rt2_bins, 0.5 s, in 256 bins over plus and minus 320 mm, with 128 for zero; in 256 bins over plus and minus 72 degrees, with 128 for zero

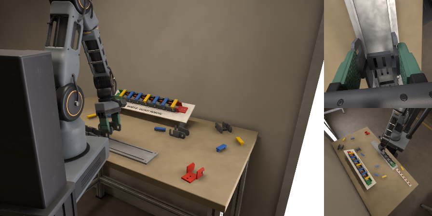R 310 -65 94, -15 -17 -97, -92 38 7, 55. Base. Camera -558 -397 489, 94 13 -33, 15 -99 3

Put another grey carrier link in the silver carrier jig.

0 128 130 123 128 128 129 131 128 128 128
